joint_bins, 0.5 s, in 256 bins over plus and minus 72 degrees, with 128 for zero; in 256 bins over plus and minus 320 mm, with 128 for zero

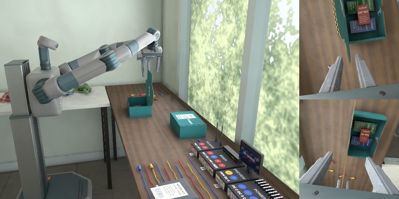R joints 115 12 -89 40 -61 101 -51, 743 -74 325, 1 35 -94, -100 5 1, 80. L joints 113 17 -99 48 117 -99 -60, 754 151 242, -1 -17 -99, -100 5 1, 30. Torso joints 598. Base. Camera 388 -1771 655, 19 94 -30, 98 -20 -1

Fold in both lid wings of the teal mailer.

128 128 128 128 128 128 128 142 128 128 128 128 128 128 128 59 128 128 128 128
